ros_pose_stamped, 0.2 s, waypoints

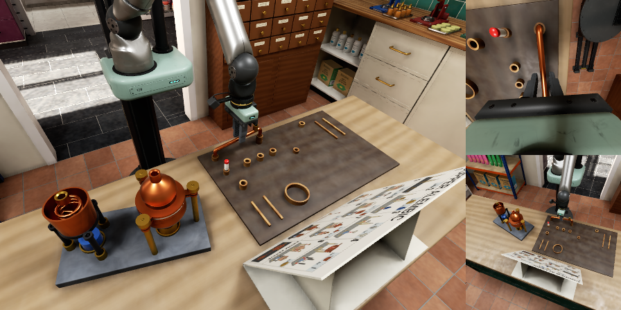R 531 176 69, 0 1 -100, -100 -1 0, 23. Base. Camera 1053 -181 588, -61 39 -69, 51 86 4
pose: {position: {x: 0.5307, y: 0.1756, z: 0.0693}, orientation: {x: -0.710, y: 0.704, z: 0.001, w: 0.002}}
gripper: {position: 0.0227}
base: {forward: 0.0000, left: 0.0000, turn_left: 0.000}

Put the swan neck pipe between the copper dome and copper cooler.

pose: {position: {x: 0.5303, y: 0.1759, z: 0.0579}, orientation: {x: -0.710, y: 0.704, z: 0.000, w: 0.002}}
